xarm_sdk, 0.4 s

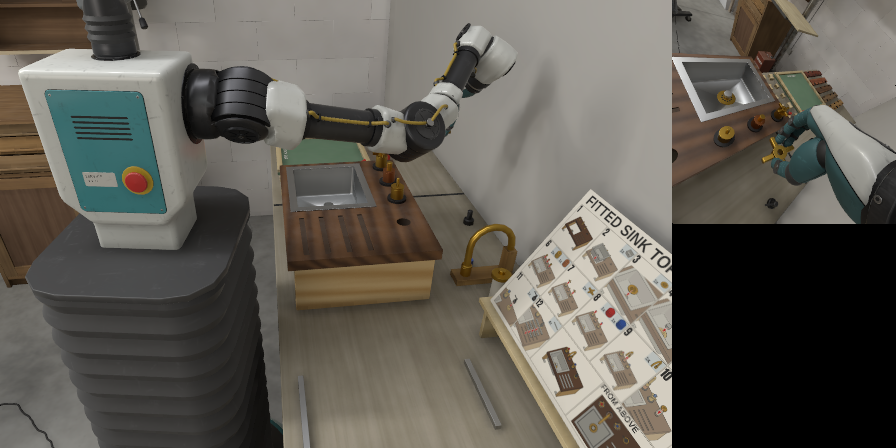R 432 -586 344, -2 6 -100, 73 69 3, 21, tips 15 29 124, 23 64 125, 6 66 125, -10 43 56, -22 42 51. Base. Camera -731 -365 786, 84 3 -54, 4 -100 1
arm.set_servo_cartesian([432.1, -585.9, 344.0, 178.4, -3.1, 133.3])
arm.set_gripper_position(190)
arm.move_thumb(14.8, 28.6, 123.9)
arm.move_index(23.3, 63.7, 125.2)
arm.move_middle(6.0, 66.4, 125.2)
arm.move_ring(-10.2, 42.9, 56.0)
arm.move_little(-22.1, 42.0, 50.9)
base.move(0.0, 0.0, 0.0)

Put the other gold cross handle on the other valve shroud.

arm.set_servo_cartesian([413.5, -505.9, 271.7, 179.8, -12.0, 143.3])
arm.set_gripper_position(59)
arm.move_thumb(15.9, 43.8, 119.9)
arm.move_index(22.2, 56.3, 122.9)
arm.move_middle(5.6, 58.6, 121.9)
arm.move_ring(-10.5, 42.3, 55.8)
arm.move_little(-21.7, 42.0, 50.8)
base.move(-0.1, 0.0, 0.0)
